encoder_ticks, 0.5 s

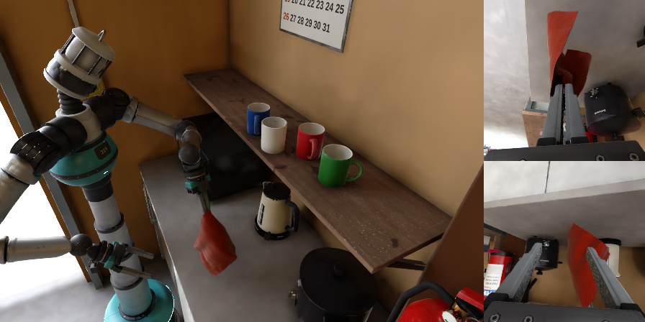R joints -36 49 -17 125 -10 -22 42, 299 -175 167, 75 32 -57, -39 92 0, 69. L joints 57 27 -64 104 52 -83 35, 456 -4 291, 33 -27 -91, 52 85 -6, 3. Torso joints 536. Camera 790 -709 1055, -23 79 -57, 96 29 0
1635,2606,1853,3473,1934,1798,2530,69,2696,2353,1321,3229,2637,1107,2447,3,536

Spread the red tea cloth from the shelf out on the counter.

1644,2577,1835,3455,1911,1817,2515,65,2672,2351,1370,3236,2631,1075,2669,0,536
